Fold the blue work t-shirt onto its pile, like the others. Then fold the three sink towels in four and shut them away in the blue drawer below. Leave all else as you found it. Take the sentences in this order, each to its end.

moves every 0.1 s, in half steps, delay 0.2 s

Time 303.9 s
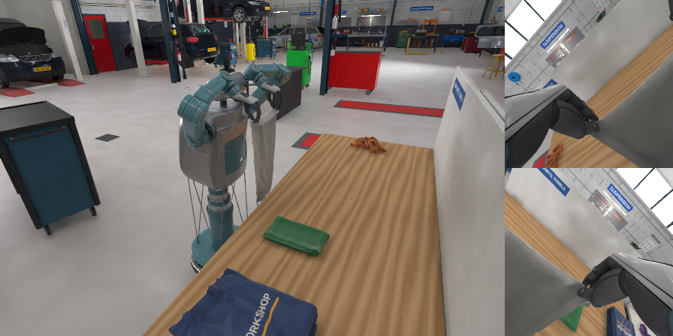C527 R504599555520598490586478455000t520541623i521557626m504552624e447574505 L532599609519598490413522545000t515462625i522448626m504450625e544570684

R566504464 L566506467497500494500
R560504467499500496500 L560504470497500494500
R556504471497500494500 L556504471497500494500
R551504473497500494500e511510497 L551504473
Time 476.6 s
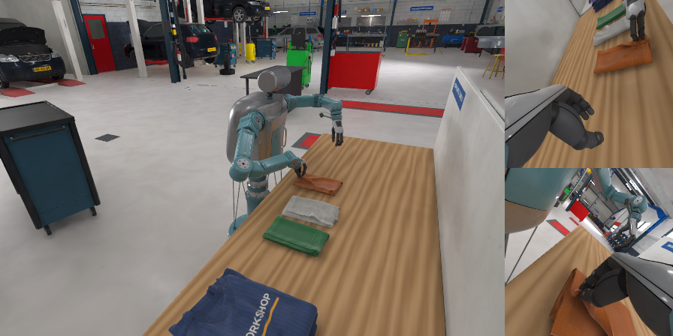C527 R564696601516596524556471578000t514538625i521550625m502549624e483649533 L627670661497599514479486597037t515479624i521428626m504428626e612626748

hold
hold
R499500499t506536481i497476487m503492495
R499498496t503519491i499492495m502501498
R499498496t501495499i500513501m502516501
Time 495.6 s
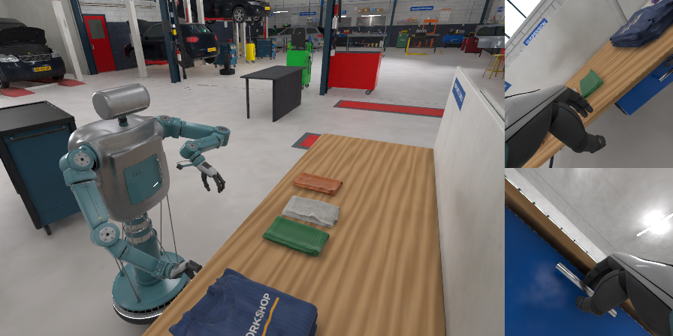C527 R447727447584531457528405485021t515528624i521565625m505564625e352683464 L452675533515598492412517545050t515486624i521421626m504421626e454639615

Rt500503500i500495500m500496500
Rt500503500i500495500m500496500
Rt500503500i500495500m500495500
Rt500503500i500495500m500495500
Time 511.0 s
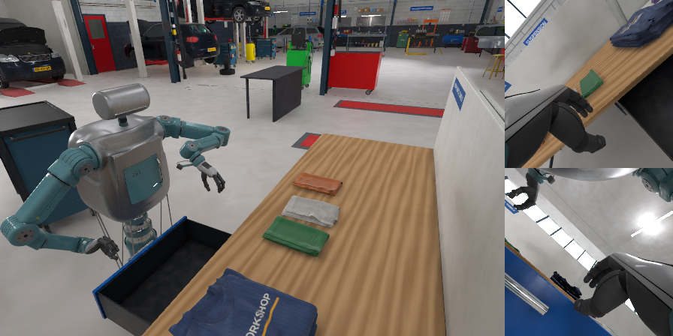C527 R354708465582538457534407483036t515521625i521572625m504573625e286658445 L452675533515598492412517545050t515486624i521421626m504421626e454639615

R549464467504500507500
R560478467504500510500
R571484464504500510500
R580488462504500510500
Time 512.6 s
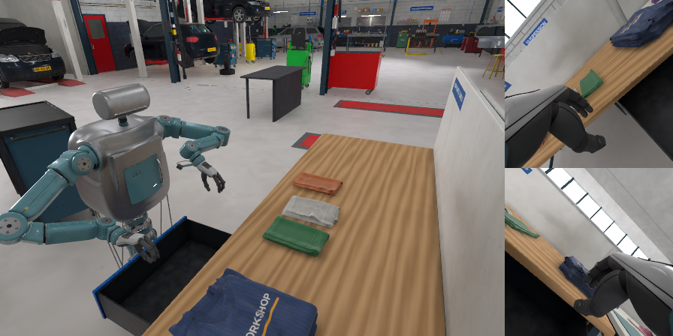C527 R409689438556577470568436464036t515521625i521572625m504573625e305645427 L452675533515598492412517545050t515486624i521421626m504421626e454639615

R520480503515500527500
R513480504515500527500
R510480507514500526500
R511480509514500526500
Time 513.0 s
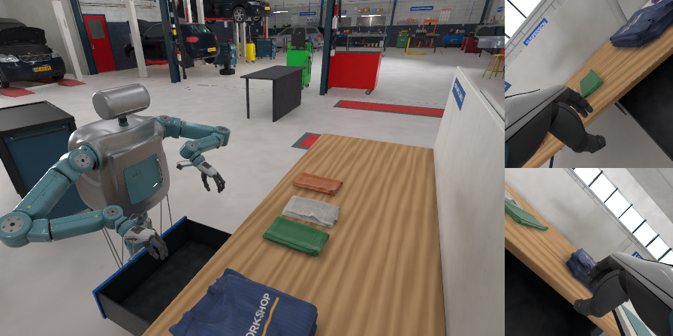C527 R415685438540589479579454459036t515521625i521572625m504573625e312644424 L452675533515598492412517545050t515486624i521421626m504421626e454639615

R511480509514500526500
R510478507514500526500
R510478507514500526500
R510480507514500526500
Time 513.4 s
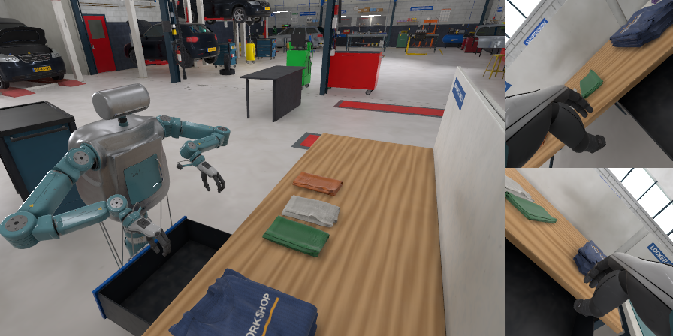C527 R416681440523597488586474455036t515521625i521572625m504573625e320643423 L452675533515598492412517545050t515486624i521421626m504421626e454639615

R508482506512500524500
R506484506510500519500
R506488506507500513500
R504492504506500509500
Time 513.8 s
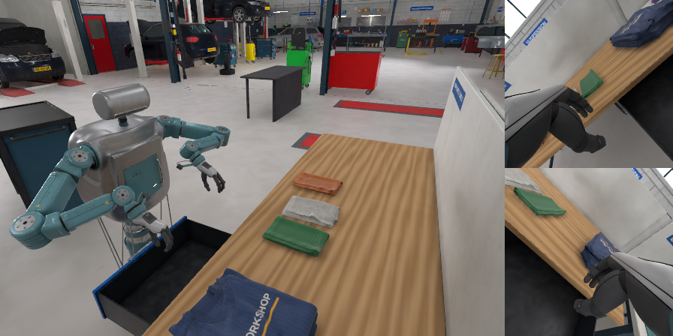C527 R417676442505600497589494454036t515521625i521572625m504573625e329643422 L452675533515598492412517545050t515486624i521421626m504421626e454639615

hold
hold
hold
L517500492t500503500i500497500m500497500
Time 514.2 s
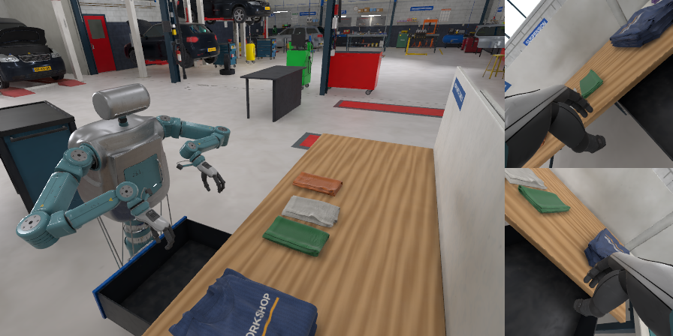C527 R418675443500600500589500454036t515521625i521572625m504573625e331643422 L452675533515598492412517545050t515486624i521421626m504421626e454639615

L537502481
L557504467501500501500
L573506457
L580508456
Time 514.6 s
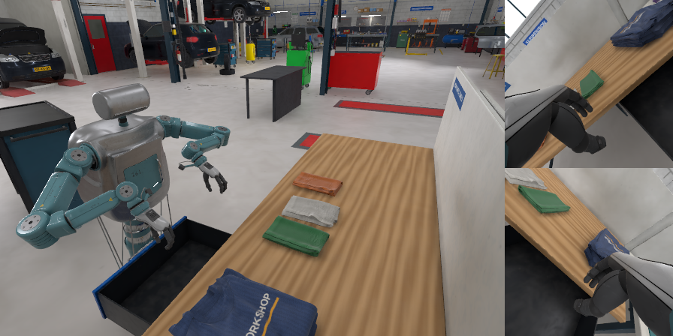C527 R418675443500600500589500454036t515521625i521572625m504573625e331643422 L457676531515599492412517545055t515488624i521418626m504418626e455638614

L580510456500500503500e506492475
L580512456e508490470
L580514456
L579516458500502500500
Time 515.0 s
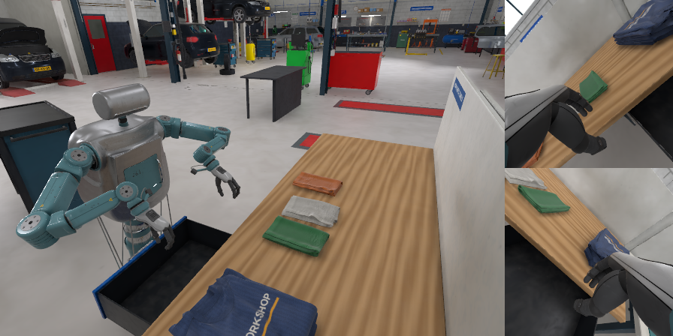C527 R418675443500600500589500454036t515521625i521572625m504573625e331643422 L474677521513599493412515545056t515489624i521418626m504418626e456637608

L577518459
L580518459501500501500
L583520456503500503500
L587524455501500504500e496494429
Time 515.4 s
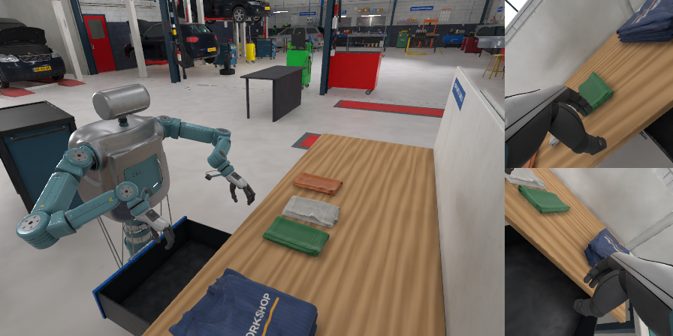C527 R418675443500600500589500454036t515521625i521572625m504573625e331643422 L490681513512599494412514546056t515489624i521418626m504418626e456638599

L589530453501500504500e490492418
L581534458501500504500
L570538463503500503500
L551542473501500501500
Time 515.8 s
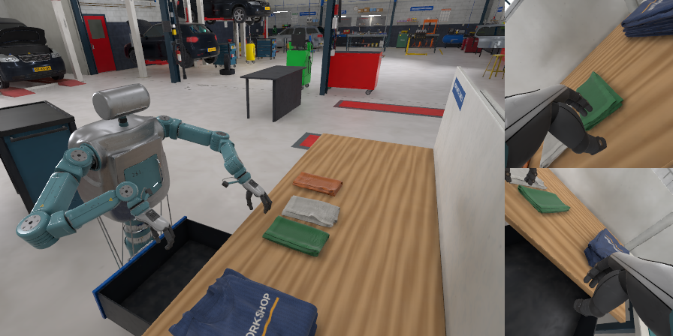C527 R418675443500600500589500454036t515521625i521572625m504573625e331643422 L508686503508600496412509546056t515489624i521418626m504418626e454636582

L533548482
L517548492500500500500
L509544494
L503528497
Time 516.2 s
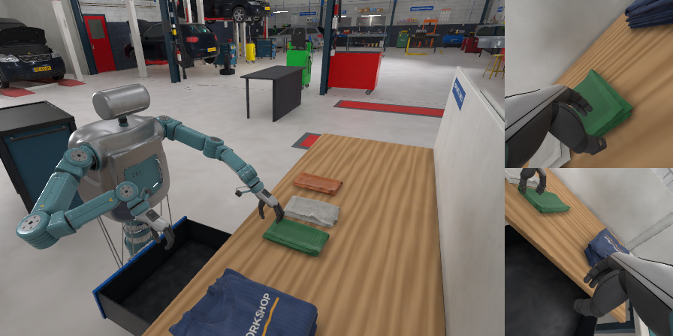C527 R418675443500600500589500454036t515521625i521572625m504573625e331643422 L518695498506600497412507546056t515489624i521418626m504418626e447638566

hold
R500500500
hold
hold
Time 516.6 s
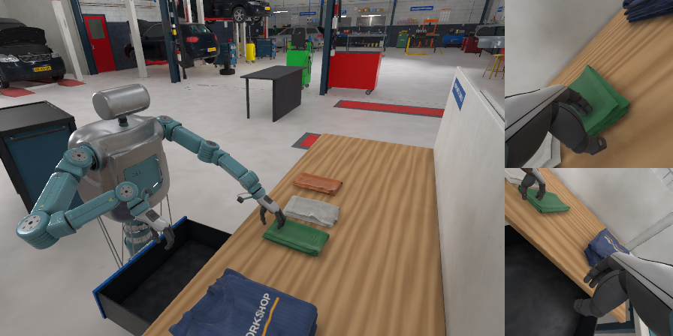C527 R418675443500600500589500454036t515521625i521572625m504573625e331643422 L519700498506600497412507546056t515489624i521418626m504418626e445639562

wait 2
L500504500
L501508499
L501510499
L500510497
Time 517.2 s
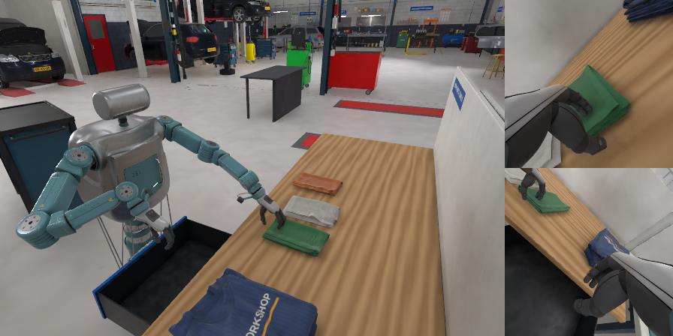C527 R418675443500600500589500454036t515521625i521572625m504573625e331643422 L519701498506600497412507546056t515489624i521418626m504418626e444639560

hold
L500502500
hold
Lm500499499
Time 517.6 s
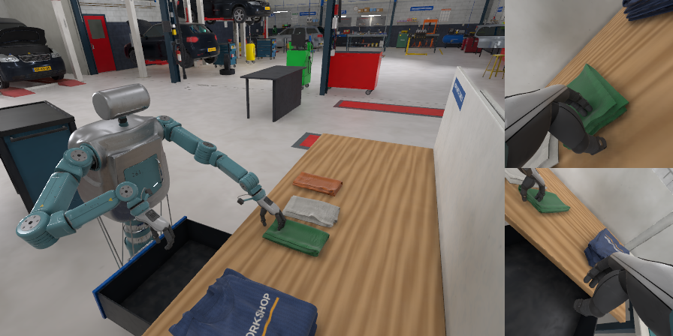C527 R418675443500600500589500454036t515521625i521572625m504573625e331643422 L519702498506600497412507546055t515489624i521418626m504418625e442638557

Li501499499
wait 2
L499504501m500499501
L490502504
L480502511i500499501
L474506517i500500501
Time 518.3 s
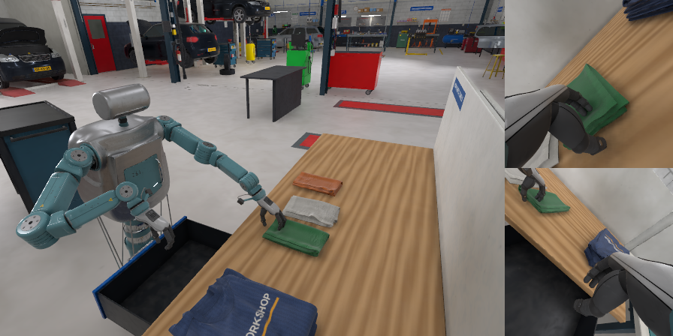C527 R418675443500600500589500454036t515521625i521572625m504573625e331643422 L519702497506600497411507546056t515489624i521417625m504417625e444639561

L471506516
L470504515i500502500m500502500
L473506515i500503500
L473506515m500503500
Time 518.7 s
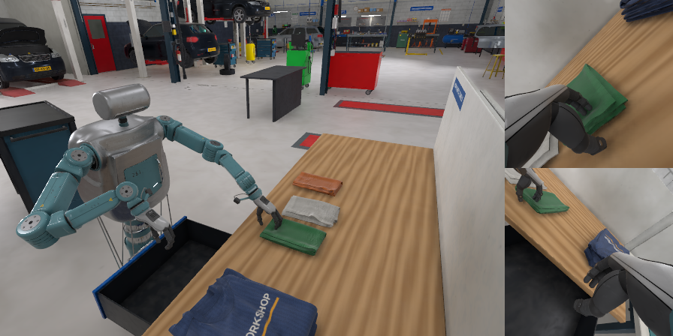C527 R418675443500600500589500454036t515521625i521572625m504573625e331643422 L513702500507600497412508546058t515489624i521416625m504416625e450643575

L473506515i500503500
L483506511i500503500
Li500503500
L497506503m500503500
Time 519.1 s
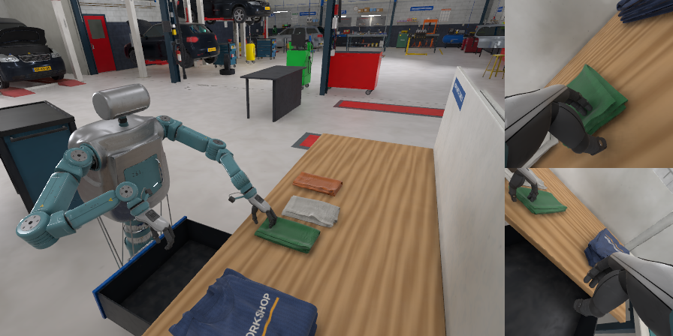C527 R418675443500600500589500454036t515521625i521572625m504573625e331643422 L508702503507600496412508546057t515489624i521417625m504417625e452644581

hold
Li500503500
hold
L491506506
L479506512
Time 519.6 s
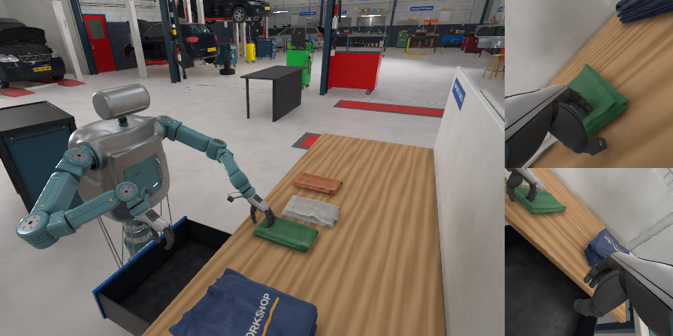C527 R418675443500600500589500454036t515521625i521572625m504573625e331643422 L508702503507600496412508546056t515489624i521418625m504418625e452644582

L469506516
L466506519
L466508519
L467508518m500501500
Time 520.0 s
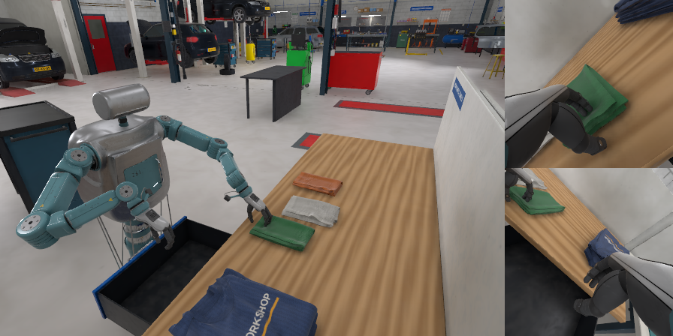C527 R418675443500600500589500454036t515521625i521572625m504573625e331643422 L503702506507600496412508546056t515489624i521418625m504418625e452646587

L467508518i499502500
L466506519
L466508519
L466508519
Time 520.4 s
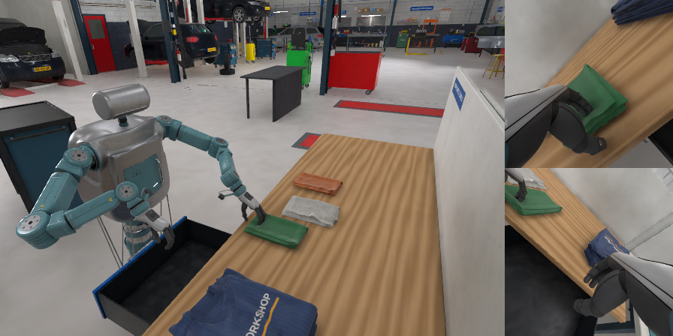C527 R418675443500600500589500454036t515521625i521572625m504573625e331643422 L496702509507600496412508546056t515489624i521418625m504418625e453647593

L466508519
L466508519i500502500
L467508518
L467508518i501502500m501501499
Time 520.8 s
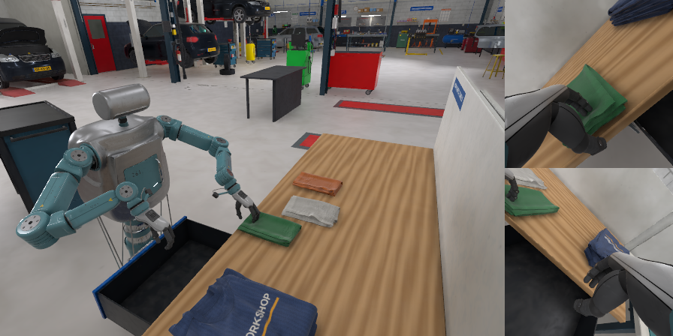C527 R418675443500600500589500454036t515521625i521572625m504573625e331643422 L489702513507600496412508546056t515489624i520418625m504418625e452649599

L466508519
L466508519
L473508515i500502500
hold
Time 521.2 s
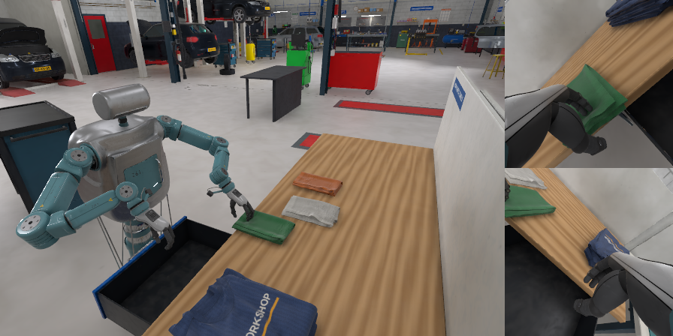C527 R418675443500600500589500454036t515521625i521572625m504573625e331643422 L483703516507600496412508546056t515489624i521418626m505417624e452650603

Lm499502501
hold
L499506501501500501500
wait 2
L497510503499500496500
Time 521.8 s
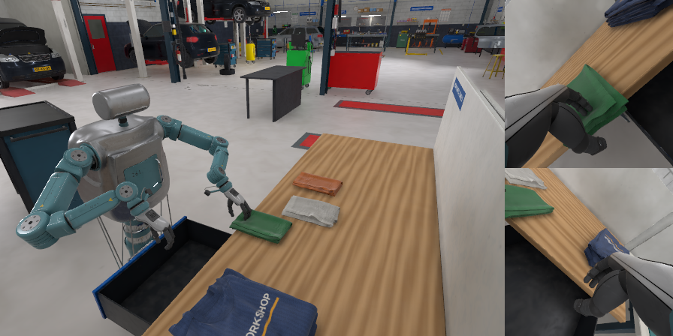C527 R418675443500600500589500454036t515521625i521572625m504573625e331643422 L481702517507600496412508546056t515489624i521418625m504418625e452650604

L496512504495500489500
L496514504490500481500i500502499
L494516506488500476500
L494516506486498471500
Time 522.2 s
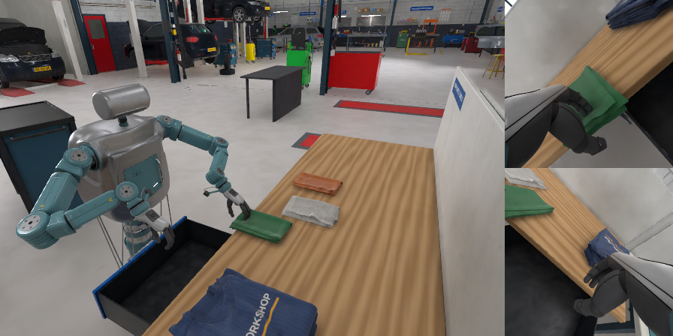C527 R418675443500600500589500454036t515521625i521572625m504573625e331643422 L481703517514599493412516546056t515489624i521418625m504418625e450653606

L496516504486498471500e483526514
L497518503486500471500e483524511
L497518503486500471500i500501501
L497518503485500470500
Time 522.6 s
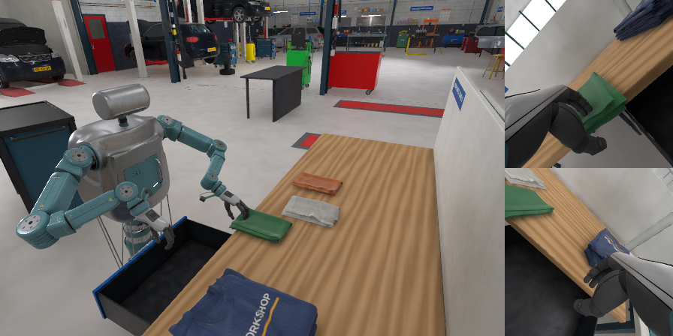C527 R418675443500600500589500454036t515521625i521572625m504573625e331643422 L481705517534593483418538542056t515489624i521418625m504418625e447658609

L499518501485500470500m500501500
L500518500484500471500
L500518500485500473500
L501516501488500473500
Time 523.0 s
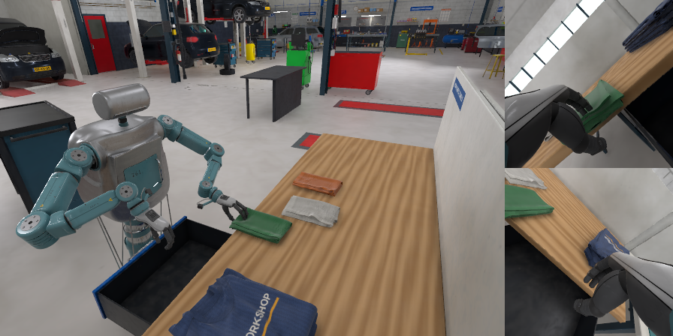C527 R418675443500600500589500454036t515521625i521572625m504573625e331643422 L481707517553581473428559537056t515489624i521418625m504418625e442665611

L503514500488500476500m500501500
L501512499490500481500e492514489
L501512499493500487500i499500500
Lm500501500
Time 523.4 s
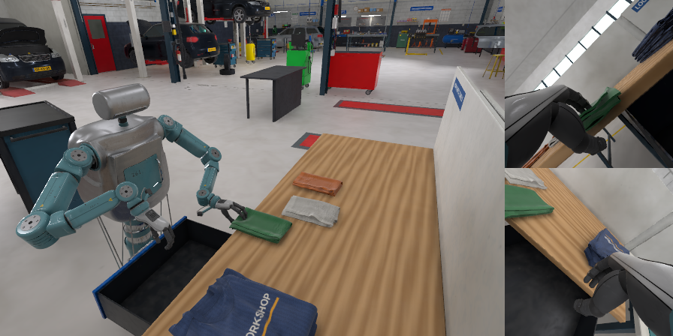C527 R418675443500600500589500454036t515521625i521572625m504573625e331643422 L482709517566566465441575530056t515489624i521418626m504418625e438670609

L501506499500500497500
Li500501500
hold
hold
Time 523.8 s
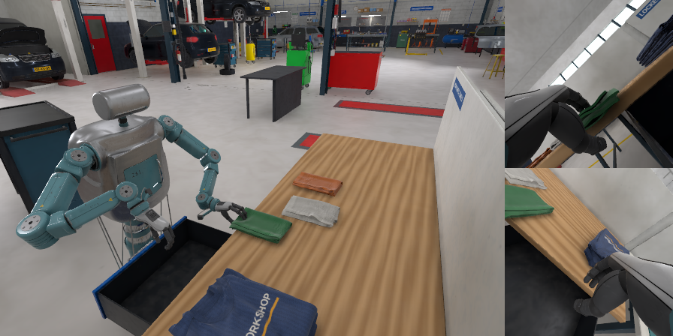C527 R418675443500600500589500454036t515521625i521572625m504573625e331643422 L482709517570562464445578528057t515489624i520417625m504417625e438670609

L503500500t500495500i500505500m500505500
L504498499
L506498497m500505500
L506498497t500496500i500505500m500505500
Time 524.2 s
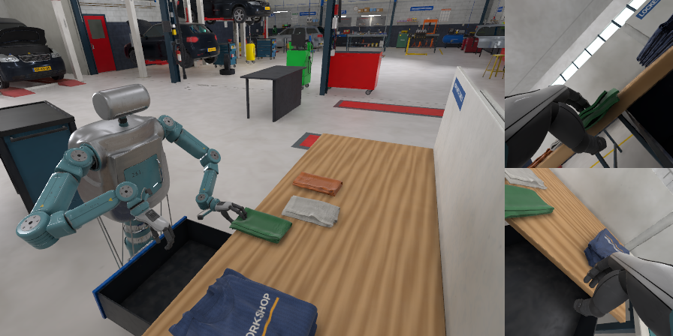C527 R418675443500600500589500454036t515521625i521572625m504573625e331643422 L482709517570562464445578528052t515486624i521419626m504419626e438670609

L506496497t500496500i500505500m500505500
L506496497t500496500i500505500m500505500
L504496499t500496500i500505500m500505500
L504496499t500496500i500506500m500505500
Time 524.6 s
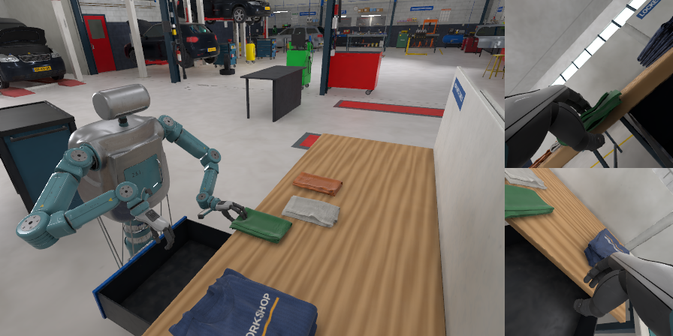C527 R418675443500600500589500454036t515521625i521572625m504573625e331643422 L483708516570562464445578529042t515482624i521424626m504424625e438670609

L504496499t500496500i500506500m500506500
L504496499t500496500i500506500m500506500
L504496499t500496500i500506500m500506500
L504494499t500496500i500507500m500506500
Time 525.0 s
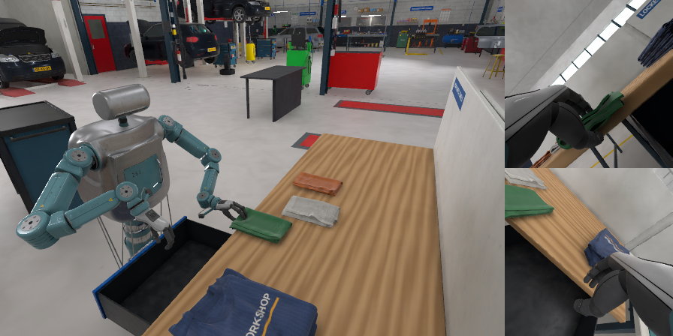C527 R418675443500600500589500454036t515521625i521572625m504573625e331643422 L483707516570562464445578529033t515477624i521430626m504430626e439669609

L504494499t500496500i500507499m500506499
L504494499t500495500i500508499m500507499
L504494499t500495500i500507499m500506499
L504496499t500495500i500506500m500506500
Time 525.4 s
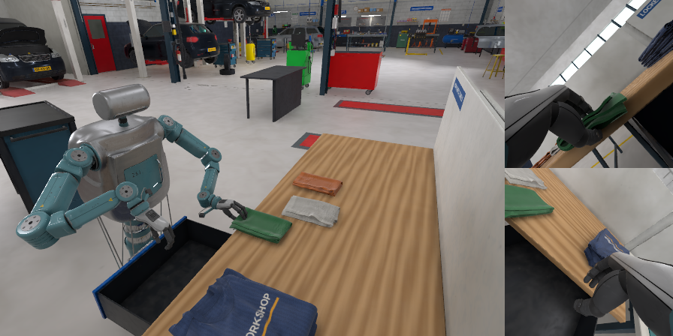C527 R418675443500600500589500454036t515521625i521572625m504573625e331643422 L484705516569562464445578529023t515473625i521436626m504435626e439669609

L501498499t500495500i500506500m500505500
Lt500494500i500506500m500506500
Lt500494499i500508499m500507499
Lt500493499i500509499m500507499
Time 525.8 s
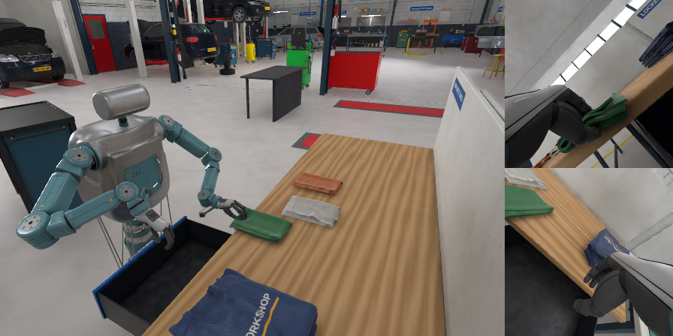C527 R418675443500600500589500454036t515521625i521572625m504573625e331643422 L485705516570562464445578529015t515470625i521440627m504440626e439668609

Lt500497499i500505498m500508498
Lt502483495i499513495m501508496
Lt503469488i498522490m501512494
Lt505459480i497529486m501516492
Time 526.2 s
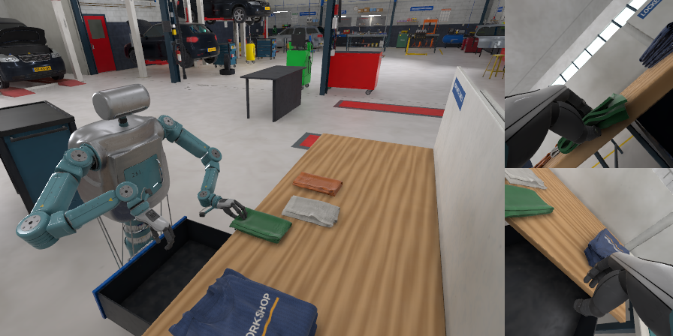C527 R418675443500600500589500454036t515521625i521572625m504573625e331643422 L485704515570562464445578529011t515469625i521442626m504443627e439668609

L500504500m501516492
hold
hold
L496506501
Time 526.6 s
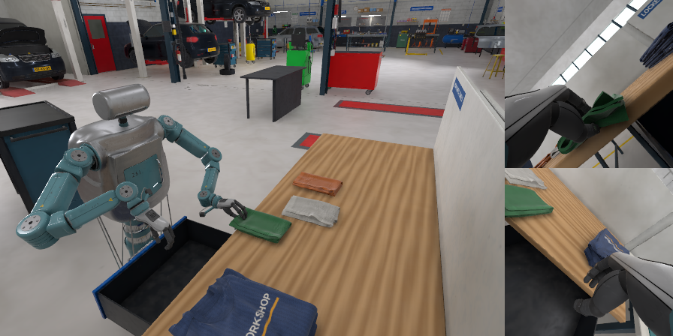C527 R418675443500600500589500454036t515521625i521572625m504573625e331643422 L485704515570562464445578528007t516464624i522442627m506442627e440668609

L496508501500502500500t503471487i497522490m498511494
L494510500499502499500t500495497i498501497m498494498
L494510500t499519500i498481499m498480498
L497510500500500500500t499525501i499476499m500482499
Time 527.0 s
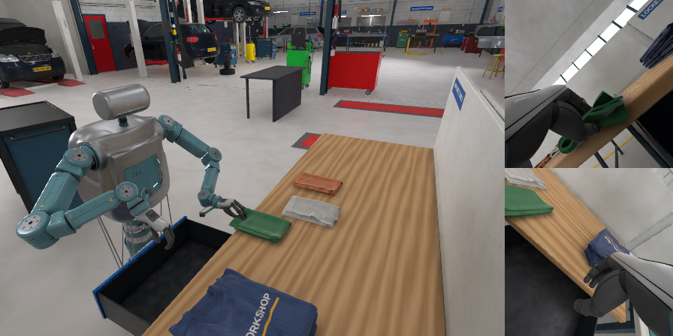C527 R418675443500600500589500454036t515521625i521572625m504573625e331643422 L484704516570561463446579528008t516464624i523441627m504440626e439669609

L500506500499500499500t500528500i499476498m500479499
Lt500515500m500489500
L500502500499500499500t500504500i499496500m500495500
L501504499499500496500i500502501
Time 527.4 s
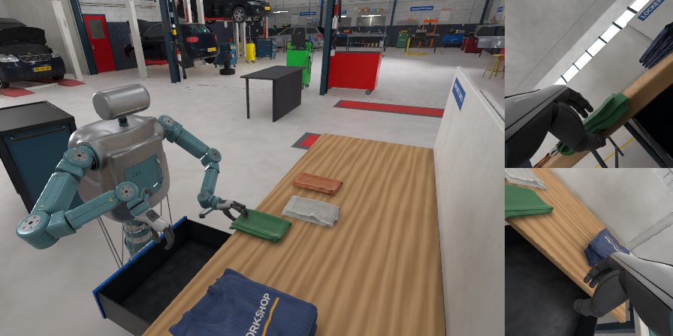C527 R418675443500600500589500454036t515521625i521572625m504573625e331643422 L484706516570560463446580528059t515490624i521416624m504418625e439669609

L503504497t500498500
L504502499499500499500
L504502499499500499500
L504502499
